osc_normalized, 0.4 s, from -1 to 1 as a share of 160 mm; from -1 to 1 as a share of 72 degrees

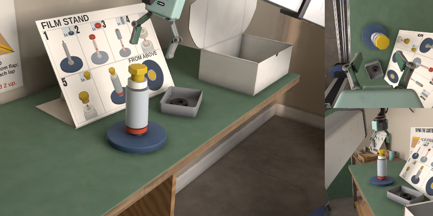R 842 -489 240, 24 -15 -96, 19 -96 20, 85. Camera 1571 82 522, -73 -53 -43, -60 80 4

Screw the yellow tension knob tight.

[-0.198, 0.123, 0.083, -0.095, -0.160, 0.000, -0.77]
